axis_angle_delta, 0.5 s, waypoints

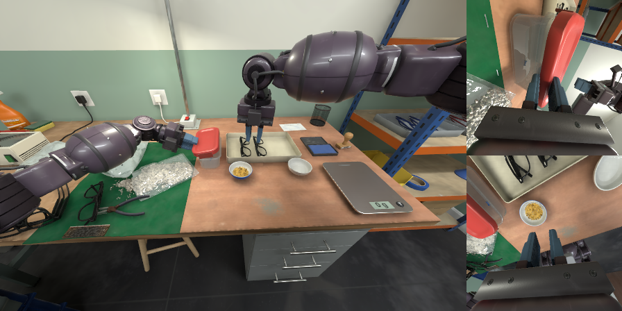R 750 -86 168, 1 0 -100, -28 -96 0, 20. L 848 123 81, 1 -92 -40, 0 -40 92, 19. Camera 348 -4 412, 78 -4 -62, -5 -100 0

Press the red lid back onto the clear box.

right position: 0.0 0.0 0.0; rotation: -0.21 0.96 -0.18 0.4
left position: 0.0 -0.2 -1.3; gripper: 0.0
